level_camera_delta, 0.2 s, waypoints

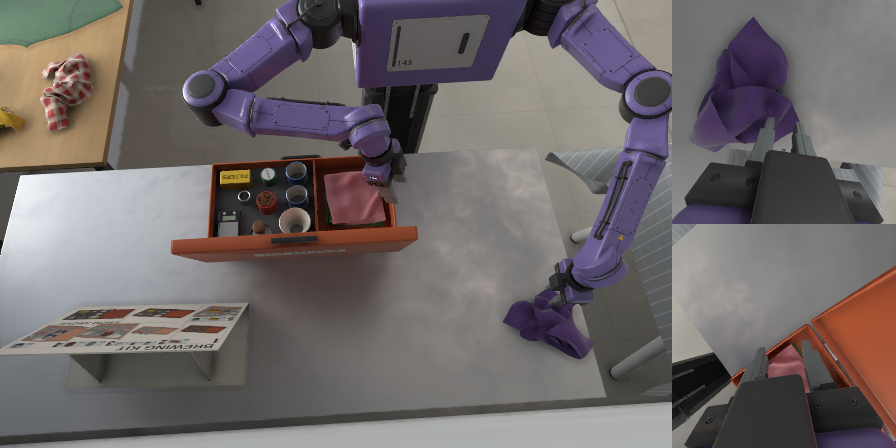R 127 917 490, 36 92 -15, -38 0 -92, 48. L 519 1073 281, 0 100 -3, 1 3 100, 27. Base. Camera 1111, -1 92 40, 100 1 0

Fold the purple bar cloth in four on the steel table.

R500499500 L503517502500505500500 B500500500
